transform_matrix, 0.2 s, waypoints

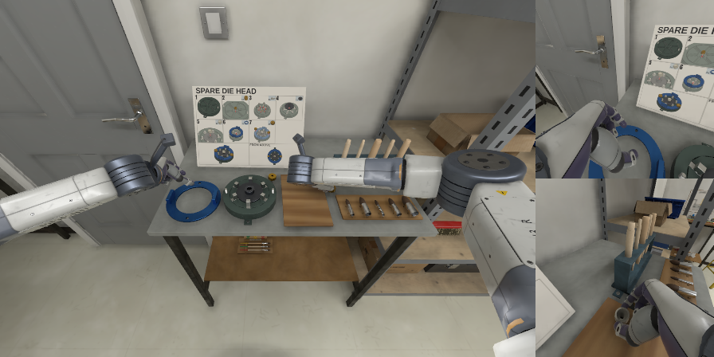R 657 -169 880, 51 9 -86, 17 -99 0, 11, tips 15 29 124, 16 66 125, 6 44 67, -10 41 59, -21 40 54. L 599 254 950, 38 -43 -82, -75 -66 0, 27, tips 15 -18 124, 15 -76 125, 6 -44 74, -10 -40 66, -21 -39 59. Base. Head 0 43. Camera 133 0 1381, 73 0 -68, 0 -100 0
right matrix: 0.843 0.172 0.510 0.657 0.145 -0.985 0.091 -0.169 0.518 -0.003 -0.855 0.880; gripper: 0.011; thumb: 0.015 0.029 0.124; index: 0.016 0.066 0.125; middle: 0.006 0.044 0.067; ring: -0.010 0.041 0.059; little: -0.021 0.040 0.054
left matrix: 0.539 -0.754 0.375 0.599 -0.619 -0.657 -0.430 0.254 0.571 0.000 -0.821 0.950; gripper: 0.027; thumb: 0.015 -0.018 0.124; index: 0.015 -0.076 0.125; middle: 0.006 -0.044 0.074; ring: -0.010 -0.040 0.066; little: -0.021 -0.039 0.059
base: 0.000 0.000 0.000
head: -0.001 0.752

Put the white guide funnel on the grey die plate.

right matrix: 0.846 0.180 0.502 0.656 0.153 -0.984 0.096 -0.167 0.511 -0.004 -0.860 0.890; gripper: 0.000; thumb: 0.016 0.042 0.120; index: 0.017 0.054 0.122; middle: 0.006 0.044 0.065; ring: -0.010 0.042 0.057; little: -0.021 0.041 0.052
left index: 0.015 -0.075 0.125; little: -0.021 -0.039 0.060
head: -0.003 0.751
